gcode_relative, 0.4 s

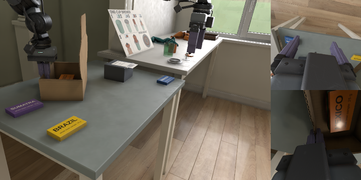R -206 -62 63, 0 0 -100, 78 62 0, 7. L 279 240 222, 0 0 -100, 0 -100 0, 94. Base. Camera 453 -542 357, -43 81 -39, 87 50 8

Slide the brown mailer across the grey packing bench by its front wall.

T1 G91 G1 X33.4 Y3.1 Z0.6 A-0.1 B-0.1 C-6.4 S0.0
